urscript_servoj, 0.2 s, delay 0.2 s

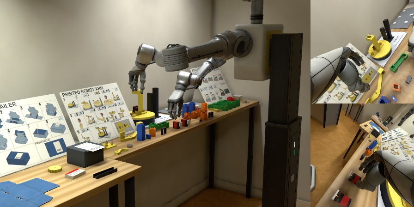R joints 65 27 -92 109 52 -40 16, 461 124 75, 0 -1 -100, 1 100 -1, 33, tips 15 26 134, 26 75 135, 6 76 135, -11 44 71. L joints 18 83 -25 130 62 -55 31, 543 373 253, 0 0 -100, -92 40 0, 68, tips 12 -9 134, 26 -93 135, 7 -93 136, -11 -43 71. Torso joints 813. Base. Camera -759 2057 604, 57 -80 -20, -82 -58 0
servoj([1.1355, 0.4661, -1.6017, 1.9067, 0.9078, -0.6969, 0.2792]) # right
rq_move(173) # right
set_thumb([0.015, 0.026, 0.134]) # right
set_index([0.026, 0.075, 0.135]) # right
set_middle([0.006, 0.076, 0.135]) # right
set_ring([-0.011, 0.044, 0.071]) # right
servoj([0.3067, 1.4425, -0.4350, 2.2723, 1.0795, -0.9526, 0.5339]) # left
rq_move(87) # left
set_thumb([0.012, -0.009, 0.134]) # left
set_index([0.026, -0.093, 0.135]) # left
set_middle([0.007, -0.093, 0.136]) # left
set_ring([-0.011, -0.043, 0.071]) # left
set_torso([0.813])
set_base([0.000, 0.000, 0.0000])

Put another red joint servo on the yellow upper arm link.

servoj([1.1210, 0.4539, -1.6106, 1.8826, 0.9043, -0.6786, 0.2601]) # right
set_thumb([0.014, 0.026, 0.134]) # right
set_index([0.026, 0.075, 0.136]) # right
set_middle([0.006, 0.075, 0.135]) # right
servoj([0.2617, 1.4876, -0.4098, 2.2729, 1.1210, -0.9045, 0.4904]) # left
set_thumb([0.012, -0.008, 0.134]) # left
set_index([0.026, -0.092, 0.135]) # left
set_ring([-0.011, -0.044, 0.071]) # left
set_base([0.000, 0.000, 0.0004])
